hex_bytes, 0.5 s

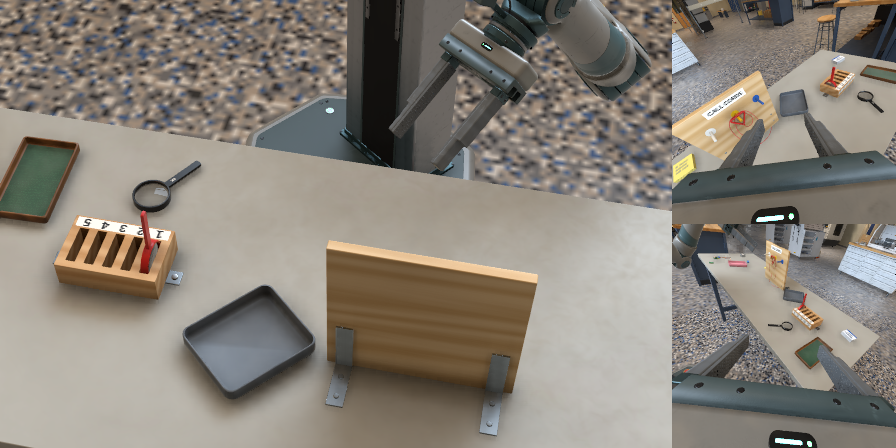R -454 1079 1451, 49 51 -70, -81 -3 -59, 128. L 115 1072 1050, -63 55 -55, -62 7 78, 74. Camera 1322, 0 76 65, 100 0 0

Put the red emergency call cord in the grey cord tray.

8008008008008008000007E0574A37B037135646BC
